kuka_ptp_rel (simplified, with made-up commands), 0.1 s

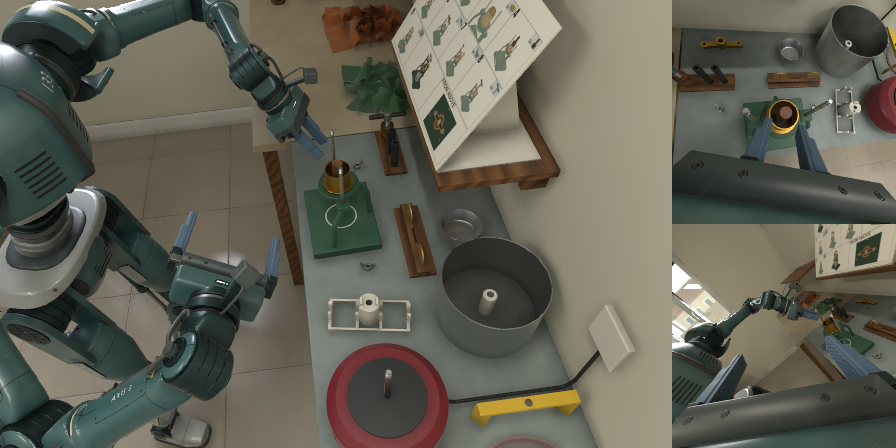R joints 40 37 -13 96 -58 85 -27, 455 -146 403, -8 98 -16, 90 0 -43, 110. L joints 80 55 -85 117 54 -71 -117, 517 207 246, 56 -6 -83, -7 -100 2, 34. Torso joints 479. Base. Camera 679 -549 965, -11 61 -79, 99 11 -6

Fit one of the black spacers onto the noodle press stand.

R: PTP_REL {A1 0.02, A2 -0.02, A3 -0.02, A4 -0.07, A5 -0.01, A6 0.02, A7 -0.03}
L: PTP_REL {A1 -1.64, A2 3.10, A3 -0.38, A4 1.42, A5 -1.19, A6 1.93, A7 0.30}
L: GRIP(34.0)
